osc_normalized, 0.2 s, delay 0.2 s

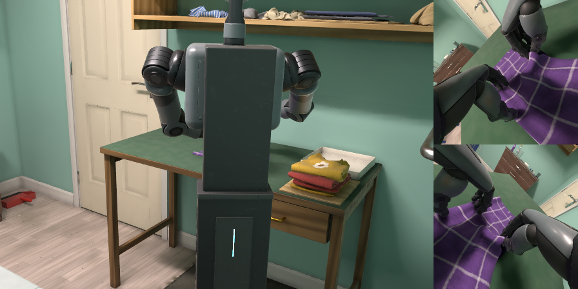R 676 -100 40, 3 5 -100, 35 93 6, 0, tips 16 46 121, 24 56 124, 6 55 124, -13 51 121. L 571 -39 24, 3 3 -100, -80 -60 -4, 59, tips 17 -9 124, 27 -84 125, 6 -85 125, -16 -85 121. Base. Camera -1264 132 637, 95 -7 -29, -6 -100 3

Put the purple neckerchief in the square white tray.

[0.000, 0.000, 0.000, 0.000, 0.000, 0.000, 1.00, 0.000, 0.000, 0.000, 0.000, 0.000, 0.000, 0.000, 0.000, 0.000, 0.000, 0.000, 0.000, 0.005, 0.002, -0.004, 0.000, 0.000, 0.000, -0.15, -0.001, -0.029, 0.000, -0.001, 0.010, 0.000, 0.000, 0.011, -0.003, 0.006, 0.026, 0.000, 0.000, 0.000, 0.000]
